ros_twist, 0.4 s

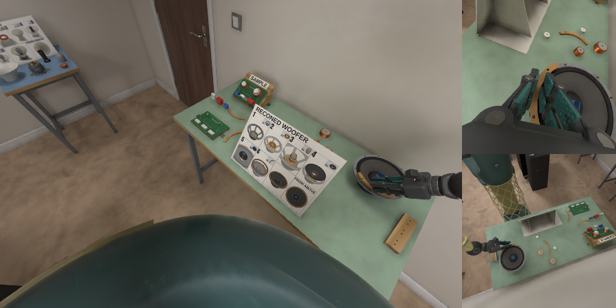R 717 -256 136, 10 64 -76, 99 -16 0, 13. Base. Camera 113 39 807, 51 32 -80, 53 -85 0

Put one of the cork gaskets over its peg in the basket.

twist: {linear: {x: 0.000, y: 0.000, z: -0.023}, angular: {x: 0.00, y: 0.00, z: 0.00}}
gripper: {position: 0.007}
cmd_vel: {linear: {x: 0.000, y: 0.000}, angular: {z: 0.000}}
